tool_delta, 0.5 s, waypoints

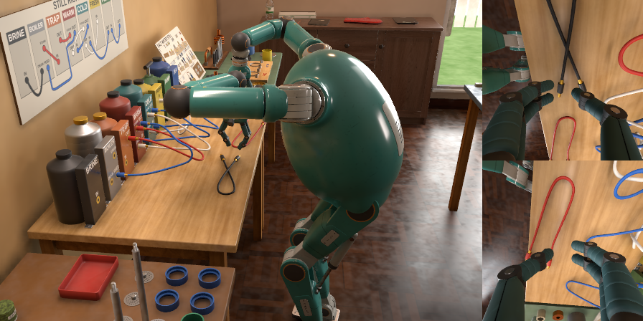R -23 670 1853, -5 100 4, -99 -5 -13, 27, tips 0 -23 145, 12 21 147, -12 21 147. L -37 736 1583, -4 100 6, -97 -5 24, 26, tips 0 22 145, 12 -21 146, -12 -21 147. Base. Camera 821, -1 45 89, 100 2 0

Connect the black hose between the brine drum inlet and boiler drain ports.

R500500499500500500499t500500500i500500500m500500500 L464495516500499510500t500501500i500500500m500500500 B500500500
